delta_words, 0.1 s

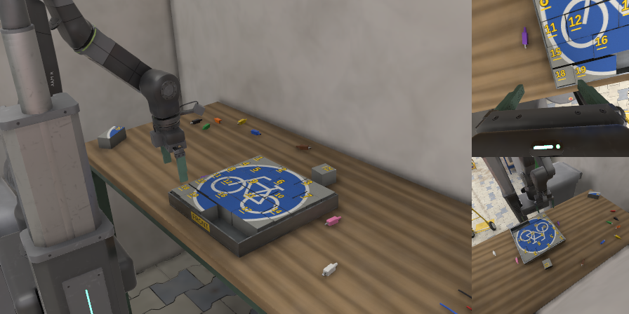R -203 608 1224, 2 100 5, 44 3 -90, 110. Camera 1555, -3 43 90, 100 7 0

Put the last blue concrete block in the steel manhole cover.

R left 34 away 50 tipnear 2 cw 6 tipleft 1
